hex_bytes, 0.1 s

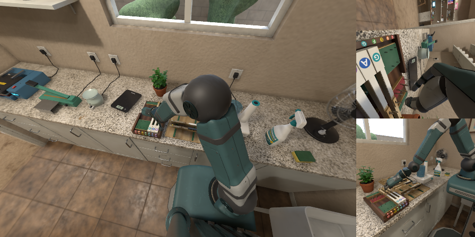R -176 630 482, 7 74 67, -98 -5 17, 10, tips 16 29 125, 15 64 126, 6 43 67. Base. Head 10 56. Camera 757, 0 83 56, 100 0 0

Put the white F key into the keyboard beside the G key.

800800800800800800E77800800800800800800800800800800800800800800
